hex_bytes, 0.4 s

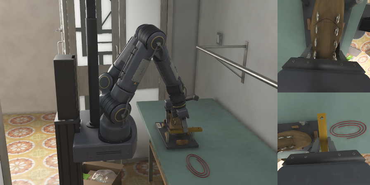R 231 625 1410, 26 97 4, 14 0 -99, 26. L 205 670 1621, 1 100 0, -99 1 -14, 72. Base. Camera 1535, 0 30 95, 100 0 0

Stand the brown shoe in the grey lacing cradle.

800800800800800800D8E8008038F08037F780117C800800800
